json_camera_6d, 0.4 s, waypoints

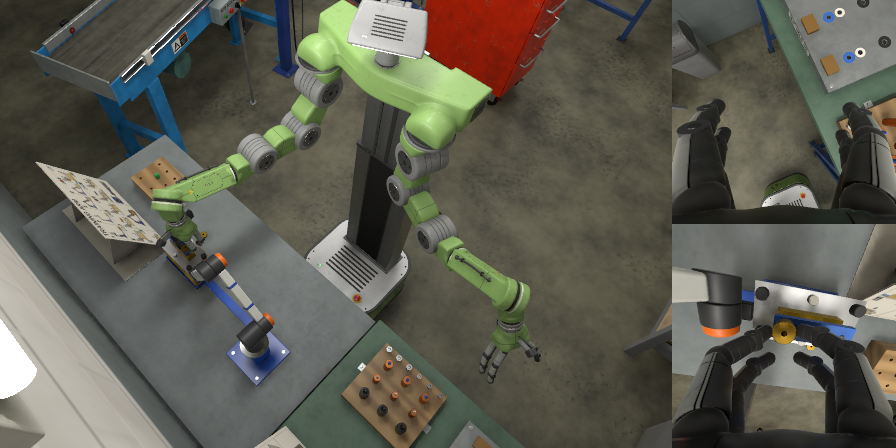R -479 63 1472, -4 51 86, -85 -47 24, 24, tips 18 -19 148, 18 21 147, -18 19 147, -18 -19 147. L 478 383 1239, 20 83 53, -93 33 -18, 126, tips 18 74 147, 18 -74 147, -18 -74 147, -18 74 147. Base. Camera 1505, 4 -51 -86
{"right": {"position": [-0.479, 0.063, 1.472], "rotation": [-0.525, 0.722, -0.450, -0.850, -0.469, 0.239], "gripper": 0.024, "thumb": [0.018, -0.019, 0.148], "index": [0.018, 0.021, 0.147], "middle": [-0.018, 0.019, 0.147], "ring": [-0.018, -0.019, 0.147]}, "left": {"position": [0.478, 0.383, 1.239], "rotation": [0.323, 0.454, -0.830, -0.925, 0.335, -0.178], "gripper": 0.126, "thumb": [0.018, 0.074, 0.147], "index": [0.018, -0.074, 0.147], "middle": [-0.018, -0.074, 0.147], "ring": [-0.018, 0.074, 0.147]}, "base": [0.000, 0.000, 0.000]}

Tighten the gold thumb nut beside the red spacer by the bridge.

{"right": {"position": [-0.476, 0.066, 1.471], "rotation": [-0.695, 0.606, -0.386, -0.718, -0.614, 0.328], "gripper": 0.005, "thumb": [0.018, 0.013, 0.128], "index": [0.018, -0.024, 0.118], "middle": [-0.018, -0.022, 0.121], "ring": [-0.018, 0.022, 0.121]}, "left": {"position": [0.478, 0.384, 1.239], "rotation": [0.324, 0.454, -0.830, -0.925, 0.335, -0.178], "gripper": 0.126, "thumb": [0.018, 0.074, 0.147], "index": [0.018, -0.074, 0.147], "middle": [-0.018, -0.074, 0.147], "ring": [-0.018, 0.074, 0.147]}, "base": [0.000, 0.000, 0.000]}
